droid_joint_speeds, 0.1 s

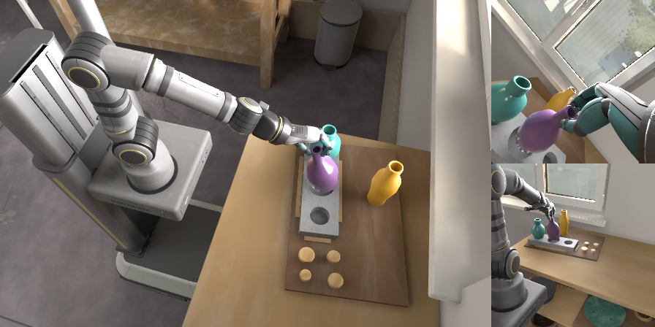R joints -17 -8 -9 128 60 1 -62, 504 83 210, 37 7 -93, 91 17 38, 20, tips 13 23 104, 17 57 105, 3 54 105. Torso joints 466. Base. Camera 498 -413 925, -18 50 -85, 96 28 -4

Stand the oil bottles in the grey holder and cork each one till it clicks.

[-2.26, -0.05, -2.15, 0.09, -0.57, -0.33, 0.38, 0.94, 0.000, 0.000, 0.000, 0.000, 0.000, 0.000, 0.000, 0.000, 0.000, -0.001, 0.000, 0.000, 0.00]
